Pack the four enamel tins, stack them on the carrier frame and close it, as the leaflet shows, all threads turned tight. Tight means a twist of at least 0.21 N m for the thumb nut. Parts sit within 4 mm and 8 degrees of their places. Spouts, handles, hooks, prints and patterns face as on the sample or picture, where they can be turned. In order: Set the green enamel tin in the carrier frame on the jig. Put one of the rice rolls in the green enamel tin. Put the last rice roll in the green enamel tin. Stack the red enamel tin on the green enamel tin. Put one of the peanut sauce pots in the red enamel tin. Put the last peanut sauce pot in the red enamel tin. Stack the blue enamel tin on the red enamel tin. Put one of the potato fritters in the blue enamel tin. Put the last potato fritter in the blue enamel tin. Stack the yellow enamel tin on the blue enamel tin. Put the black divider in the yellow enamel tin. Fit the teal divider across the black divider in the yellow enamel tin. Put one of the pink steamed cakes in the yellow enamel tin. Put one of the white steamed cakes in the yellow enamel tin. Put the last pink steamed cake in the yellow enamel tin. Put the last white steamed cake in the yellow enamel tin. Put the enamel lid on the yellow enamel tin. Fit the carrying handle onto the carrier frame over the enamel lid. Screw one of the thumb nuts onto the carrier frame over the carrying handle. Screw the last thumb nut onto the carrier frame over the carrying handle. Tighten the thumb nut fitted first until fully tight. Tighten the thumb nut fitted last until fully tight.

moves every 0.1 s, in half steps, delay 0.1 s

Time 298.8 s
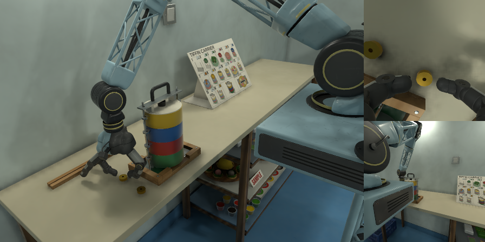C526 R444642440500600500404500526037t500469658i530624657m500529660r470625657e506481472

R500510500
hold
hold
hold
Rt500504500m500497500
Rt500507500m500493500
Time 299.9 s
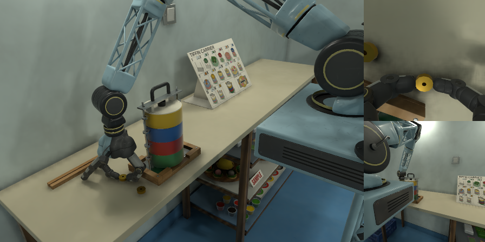C526 R444645440500600500404500526024t500475658i530623658m500522659r470622659e505483471

Rt500507497i500492506m500491496r500492506
Ri500492506m500491497r500492506
Ri500492506r500492506
Ri500492505r500492505
Rt500507497i500492505m500490496r500492505
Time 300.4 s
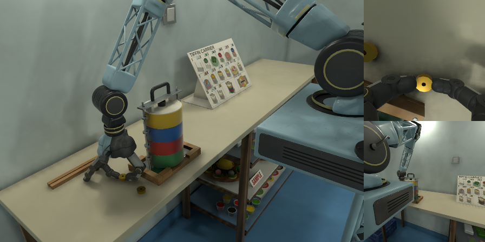C526 R444644440499600500404499526020t500476657i530615665m500520659r470615665e505482471

Ri500492505r500492505
R504494500i500492505r500492505
R504476500
R502448499i500492505r500492505
R500422500i500492505r500492505
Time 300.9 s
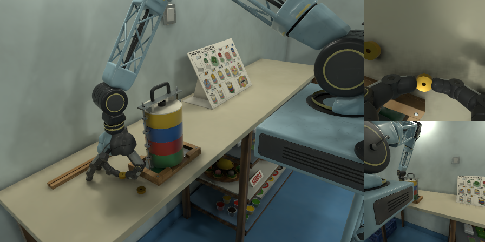C526 R444641440499600500404499526020t500477657i530606670m500520659r470606670e506480471

R500404500i500492504r500492504e551448511
R500396500i500491504r500493503
R498394501
R498392501r500497501
R500392500e556448499
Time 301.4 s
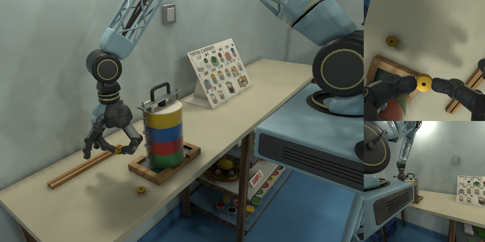C526 R444616440500600501404499526020t500477657i530595675m500520659r470596675e519467471

R500394500e556452499
R502398503497498499500
R505404504497494499500
R514408515499486498500
R525410525500476500500
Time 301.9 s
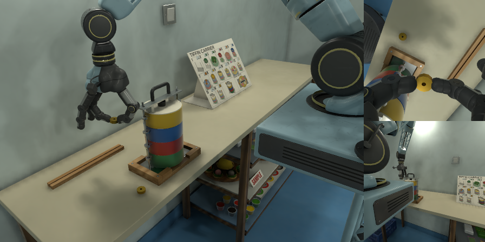C526 R445590441499600500403499523020t500477657i530595676m500520659r470595676e533454470

R534412533500470500500e573466512
R540418539499468498500
R539428542499470498500
R538440540499474498500
R538456535499480498500
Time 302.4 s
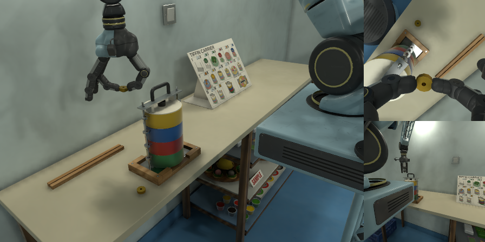C526 R454569450499600500400499497020t500477657i530595676m500520659r470595676e552444471

R534472533499484498500
R527492528500488500500
R520508518500490500500
R512514512
hold
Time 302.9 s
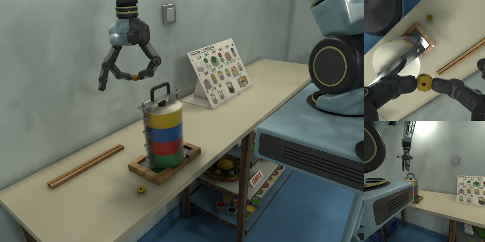C526 R462565457499600500401499485020t500477657i530595676m500520659r470595676e562441472

hold
hold
hold
R505512490501500497500
R513524478502500492500
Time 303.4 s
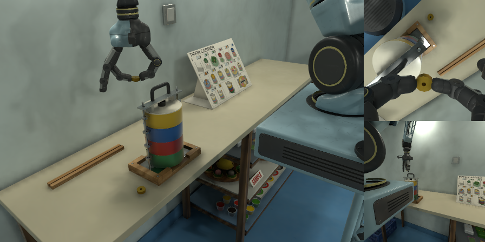C526 R462566457500600500401500485020t500477657i530595676m500520659r470595676e562441472

R516534469503500489500e472512503
R517538466503500489500
R516536472501500490500
R510532478502500492500
R506528487501498495500
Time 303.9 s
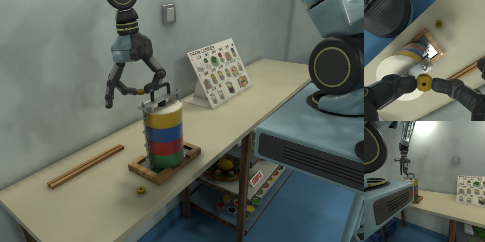C526 R466574450508600501401508485020t500477657i530595676m500520659r470595676e555444472

R503522493
R502512499
hold
hold
hold
R500502500
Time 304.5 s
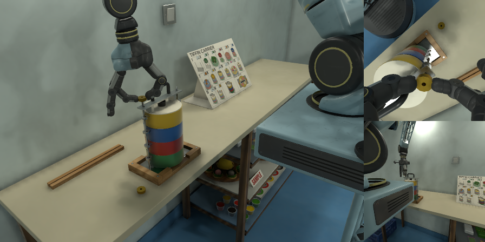C526 R466579449510599502402510484020t500477657i530595676m500520659r470595676e552446473

R500506500
R500510500
R500512500
R500512500
R500512500
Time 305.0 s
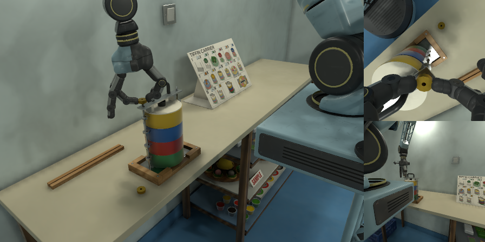C526 R466581449510599502402510484020t500477657i530595676m500520659r470595676e551446474

R501510502
R501512502
R500500500
hold
hold
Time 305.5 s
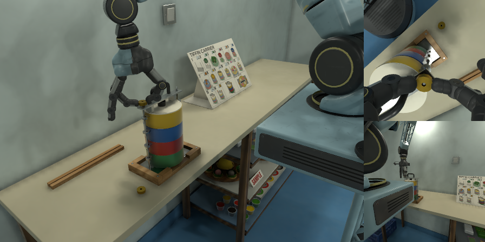C526 R466582449510599502402510484020t500477657i530595676m500520658r470595676e550447474

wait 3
Rm500491497
Rt500503499m500496499
Rt500499500m500499500
Rm500501500
Rt500499500
Rt500499500m500501500
Rt500498500i500502499m500502500r500502499
Rt500496500m500503500
Rm500503500
Ri500505498m500502500r500504498
Rt500499500i500514493r500516492
Ri500517490m500501501r500520488
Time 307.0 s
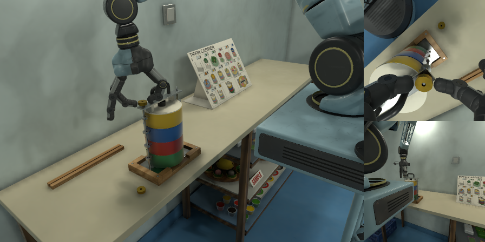C526 R466582449510599502402510484030t500471657i530599674m500525659r470598674e550447474

Ri500516490r500519488
R500498500i500514490r500512490
R500496500i500511492r500509493
R500490500i500508493r500504496
R502484499i500505496r500505496
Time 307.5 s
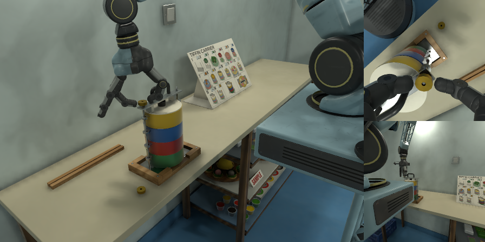C526 R466582449510599502402510484031t500471657i530621660m500526660r470620661e550447474

R502480499
R500480500
R500486500
hold
hold
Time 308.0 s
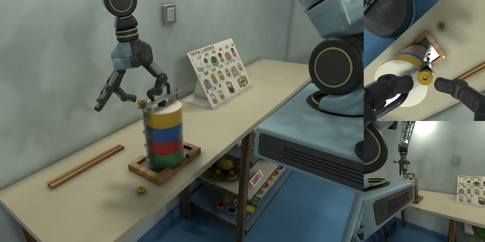C526 R466578449510599502402510484031t500471657i530625657m500526660r470624657e552445472

hold
R501482502t500503501m500498500
R501464502499502503500t500506501m500495500
R500454500500502507500t500509500
R500462500498500508500t500504500m500495500
R498484501497500507500t500503500m500495500
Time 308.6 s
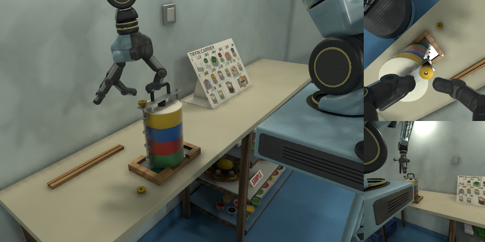C526 R466572449508600502401508485023t500476658i530625657m500522660r470624657e556442470

R498508501499500505500t500502500m500495500
R500528500500500507500t500503500e500506512
R500536500498500508500t500504500e498508515
R501534502t500501499m500497499r500499501e494510513
R500526500499500503500m500499500r500500499e491508508
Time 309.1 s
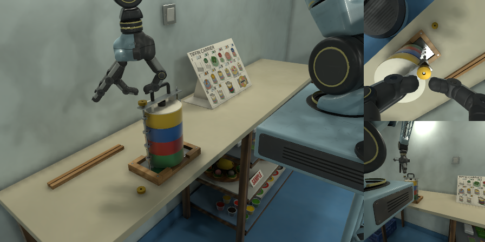C526 R466574449501600500401501485013t500480658i530625657m500516660r470624657e559441470

R499516498t500500499r500500499e495504503
Rt500501500m500501500r500501499
R503500501
Rm500501500
hold
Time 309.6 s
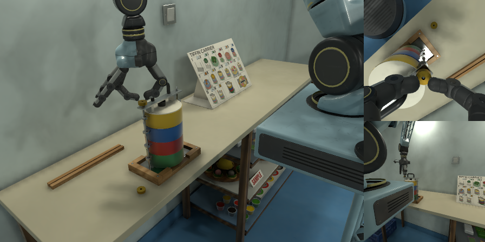C526 R466578449500600500401500485011t500481658i530625657m500516660r470625656e558443471

hold
R500512500
R500520500500506500500
R500518500500542500500
R501508502500580500500t500499501m500501501
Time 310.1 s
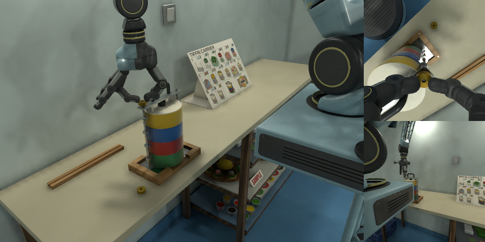C526 R466580449500600500401500489011t500482657i530625657m500516659r470625657e557443472

R498508501502600499500t500501500i500499501m500498500r500498502e488482453
R499508503502604499500t500502500i500496504m500495499r500494505e489484455
R501506502502604499500t500504499i500492507m500492498r500493506e489484455
R501506502502602499500i500491507m500493498r500493506
R501506502500602500500i500492507m500496499r500492506
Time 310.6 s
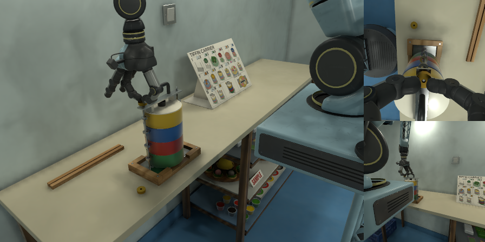C526 R466580449501600500428500569005t500483656i530620661m500511657r470620661e554438460

R499504503501600502500t500502501i500492506m500500501r500492506
R499504503503596501500t500500502i500492505m500503502r500492506e494492466
R499496503502566499500i500495504m500504503r500492505
R499488503t500499502i500499501m500504502r500497502
R499488503500476500500i500501499r500502498
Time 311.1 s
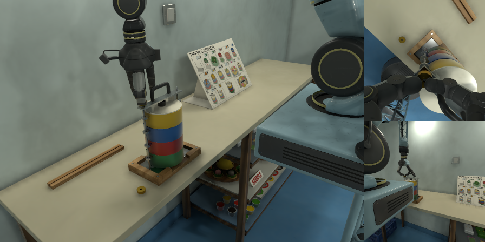C526 R466580449500600500493500600004t500484656i530610669m500511658r470608670e553436451

R499492498500432500500t500498501i500510492m500504501r500514490
R498498501500408500500i500510492r500514489
R498500501498402501500i500513490m500503501r500513490e507510538
R500500500498400501500i500508493
R500500500498398501500i500506495e508514547
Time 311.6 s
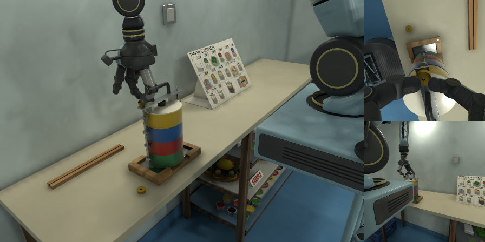C526 R466578449500600500441500580010t500483658i530616665m500515659r470620661e555436456

R500500500500398500500i500505496
R500500500500400500500i500509492e508520551
R501500497498400501500i500505496
R500506500498422501500i500503497
R500516500500460500500
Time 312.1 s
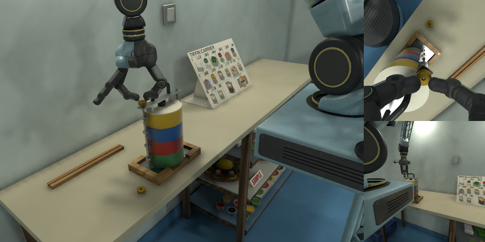C526 R466578449500600500400500494011t500482658i530624657m500516660r470624658e557441468

R500516500500512500500i500501499
R500510500499560498500i500504497
R500508500500592500500e488484458
R500508500502602499500t500499502i500502498m500500502e488484453
R500508500502604499500e488484453
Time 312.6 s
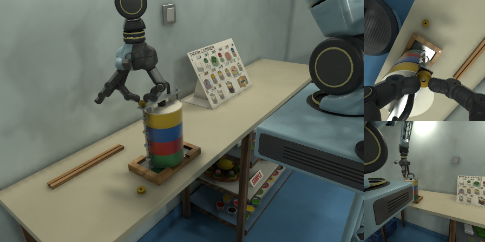C526 R466580449500600500404500528010t500482657i530625657m500516659r470624658e556440466

R500508500502604499500e489486455
R502508499500604500500m500501503
R502508499500604500500t500499503
R502508499502602499500
R500506500502588499500m500501503
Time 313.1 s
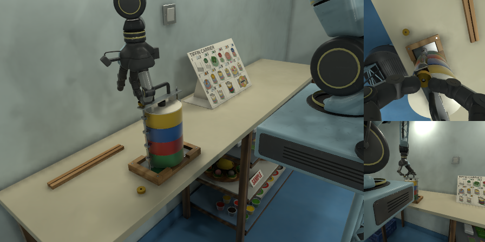C526 R466580449500600500463500593010t500482657i530625657m500516659r470624658e554436454

R500498500502552499500m500501503
R500492500500508500500t500498503
R500492500500458500500m500502502e508502516
R500496500500422500500t500499500e508506533
R498498501500406500500t500500499m500500499
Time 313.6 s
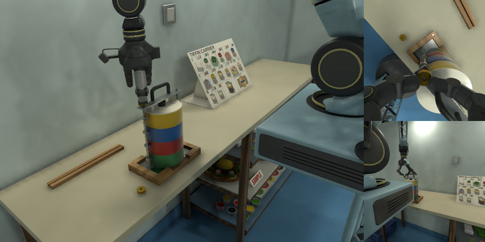C526 R466579449500600500473500596012t500481660i530625657m500517662r470624658e554435450

R497500499498400501500t500501498m500499498
R499500498498400501500
R501500502497400499500e508516547
R500500500499400498500
R500500500500400500500e506520552
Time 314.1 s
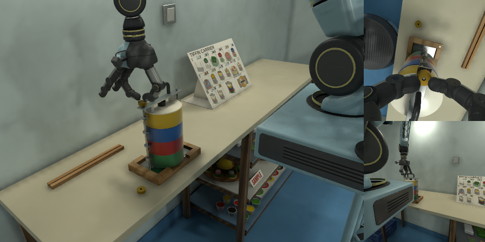C526 R466579449500600500408500540010t500482658i530625657m500516660r470624658e556438460

R501502497498404501500
R501508502498436501500
R501518502500478500500
R499514498502532499500
R501510497500574500500
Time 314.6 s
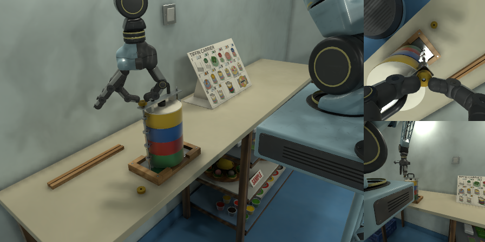C526 R466580449500600500401500487010t500482657i530625657m500516659r470624658e556442470

R500508500500598500500e489484455
R500508500500604500500t500499502m500501502e490486457
R500508500502606499500e489488455
R502508499502604499500m500502503e489488455
R502508499502604499500e488488458
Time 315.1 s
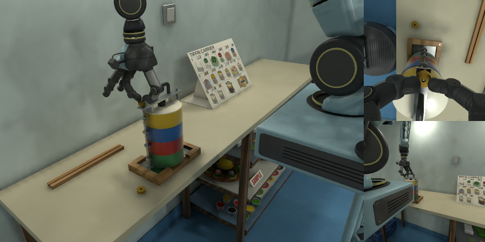C526 R466580449500600500425500566010t500482657i530625657m500515659r470624658e554438460

R500508500500602500500t500499503
R500508500500600500500t500498503m500502503
R500502500502576499500m500502504
R500494500502538499500
R500492500500486500500m500503503
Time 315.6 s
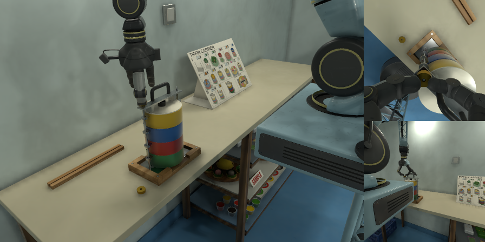C526 R466580449500600500493500600009t500482658i530625657m500515660r470624658e553435450

R500494500500440500500
R498496501500412500500t500500499m500500499e506508534
R498498501500404500500m500499498
R500500500498404501500
R501500497498404501500
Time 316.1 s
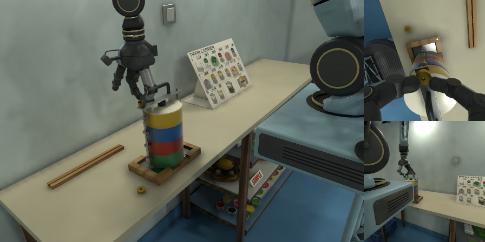C526 R466579449500600501436500577012t500481658i530625657m500517661r470624658e555436454

R499500498498402501500e508516547
R500500500499400498500
R501500502499400498500
R500500500498410501500
R500500500498448501500
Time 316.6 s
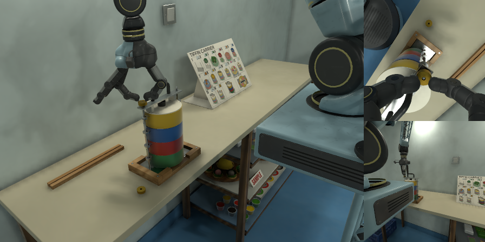C526 R466579449501600500400501508012t500481658i530625657m500516660r470624658e556440465

R501502502500482500500
hold
hold
R500508500e496506509
R500516500500508500500
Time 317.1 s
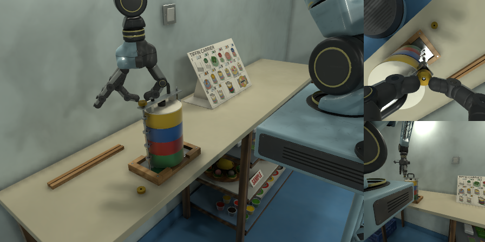C526 R466579449500600500401500484012t500481658i530625657m500516660r470624658e557441468

R500516500500542500500
R501510502500578500500
R500508500500598500500t500500501
R500508500502602499500e490486457
R501508502502604499500
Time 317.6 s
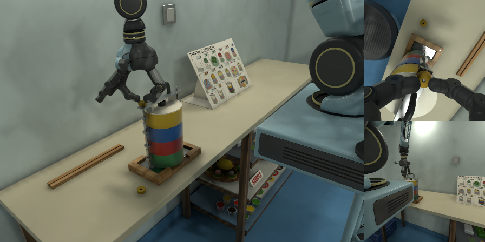C526 R466580449500600500407500537011t500482657i530625657m500516659r470624658e555439463

R501508502500604500500t500500502m500500502
R501508502500602500500m500501503
R503508501502600499500
R503508501502598499500e488494470
R502502499502572499500t500500502m500501503
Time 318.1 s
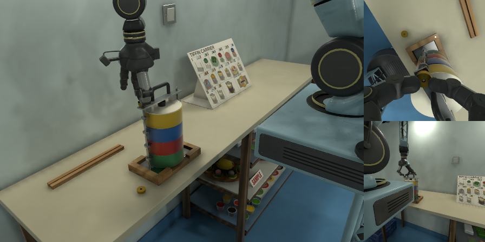C526 R466580449500600500472500596010t500482657i530625657m500516659r470624658e553436452

R500494500
R500492500500480500500t500499502
R500494500500436500500
R501498502500410500500t500500499m500500499
R498500501498404501500
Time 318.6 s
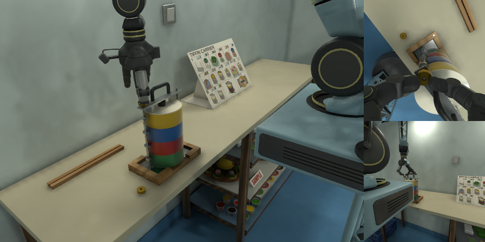C526 R466579449500600500466500594012t500481659i530625657m500516662r470624658e554435450

R499500498497404499500m500500498e507512542
R500500500497402499500
R500500500500400500500
R500500500500400500500e508516547
R501500497498400501500
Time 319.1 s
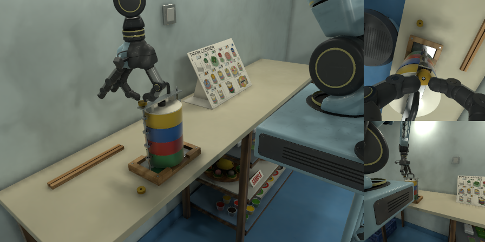C526 R466579449500600501406500533011t500482658i530625657m500516660r470624658e555438460

R500504500498414501500
R500512500500452500500
R500516500500500500500
R500512500500552500500
R501508502500586500500e487488463
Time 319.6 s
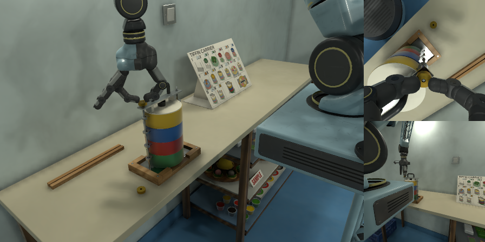C526 R466580449500600500400500492010t500482657i530625657m500516659r470624658e556441468

R500508500502602499500m500500502e487486459
R500508500500604500500t500499502
R501508502500604500500
R501508502502604499500m500501503
R501508502502604499500t500499503
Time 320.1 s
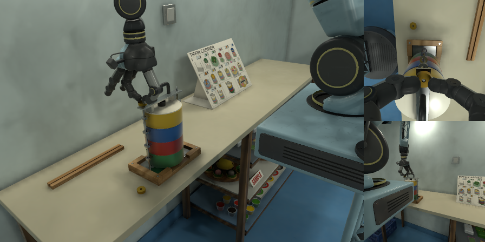C526 R466580449500600500430500572010t500482657i530625657m500515659r470624658e554437457

R502508499502602499500e491494466
R502506499500594500500m500502503
R500500500500560500500
R500492500500520500500m500502503
R501492502500468500500t500498502
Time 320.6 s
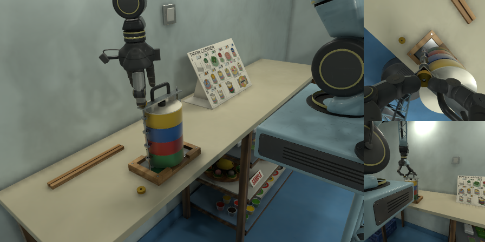C526 R466580449500600500492500600010t500483658i530625657m500516660r470624658e553435449

R501494502500428500500t500499500
R498498501500406500500t500500499m500499499
R498500501500404500500m500499498e505510539
R500500500500402500500
R500500500498402501500
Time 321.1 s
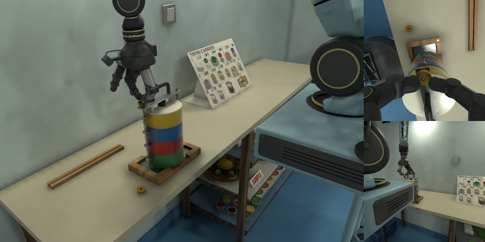C526 R466579449500600501432500573011t500482659i530625657m500516661r470624658e555436453

R499500498497400499500
R499500498499400498500e505518551
R500500500500400500500
R501506502498426501500
R502516499498464501500
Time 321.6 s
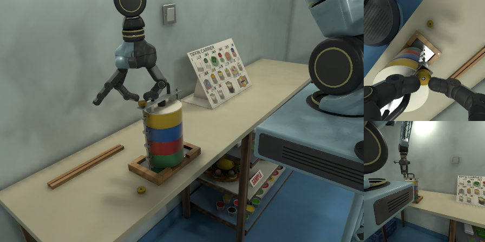C526 R466579449500600501400500493011t500482658i530625657m500516660r470624658e556440465

R500518500500516500500
R500510500502564499500
R500508500502594499500e487486459
R500508500500604500500e489488460
R501508502500604500500m500501502
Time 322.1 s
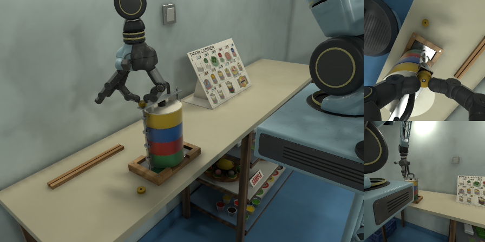C526 R466580449500600501402500522010t500482657i530625657m500516659r470624658e555439462

R501508502500604500500
R501508502502604499500t500499502
R501508502502602499500m500501503
R500508500502600499500e490494469
R500504500502586499500e494494475
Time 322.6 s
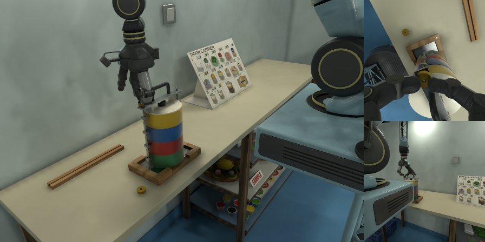C526 R466580449500600500465500593010t500482657i530625657m500515659r470624658e553436451

R500496500500550500500t500499503m500502503
R500492500500504500500m500502503
R500492500500454500500
R500496500500420500500t500500499m500501500
R500500500500406500500m500499498
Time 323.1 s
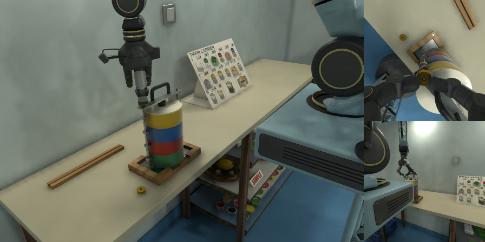C526 R466579449500600500472500596013t500481660i530625657m500517662r470624658e553435449

R500500500498404501500e507510538
R500498500498402501500
R498500501498400501500
R500500500500400500500e505514546
R499500498500400500500
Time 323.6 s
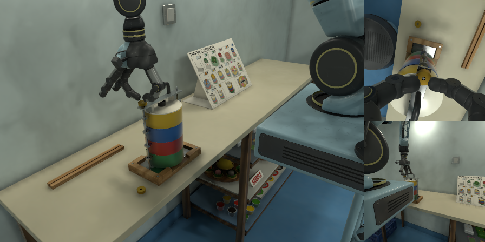C526 R466579449500600500408500540011t500481658i530625657m500516660r470624658e555437457

R501500502499404498500
R500500500497436499500
R500500500500474500500
R502500499500496500500
R502500499
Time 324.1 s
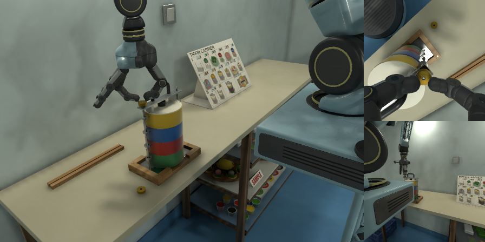C526 R466579449500600500401500484011t500481658i530625657m500516660r470624658e556440466

hold
R500502500
R500510500
R500518500500504500500
R500516500500536500500
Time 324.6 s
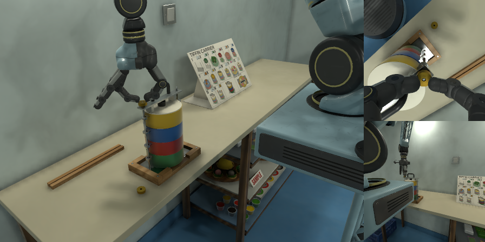C526 R466580449500600500401500485011t500482658i530625657m500516660r470624658e556440467

R500510500500574500500
R500510500502598499500t500500501e491488459
R500510500502602499500e490490461
R501508502500602500500t500500502m500501502e490490461
R501508502500602500500m500501503e489488460
